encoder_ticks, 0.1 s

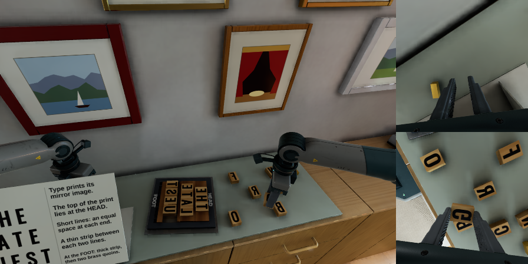R joints 61 66 -77 121 -108 84 -3, 495 -368 92, 0 -1 -100, 84 -54 0, 49. L joints 85 45 -106 90 -96 68 23, 667 314 75, 3 -1 -100, -40 -92 -1, 27. Torso joints 895. Base. Camera 165 -18 719, 77 -16 -62, -20 -98 0
2741,2799,1171,3419,819,3002,2014,49,3016,2562,841,3071,960,2822,2311,27,895,0,0,2048

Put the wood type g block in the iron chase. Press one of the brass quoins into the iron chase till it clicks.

2763,2712,1149,3441,805,3032,1894,41,3008,2612,843,3005,989,2809,2161,27,895,0,0,2048
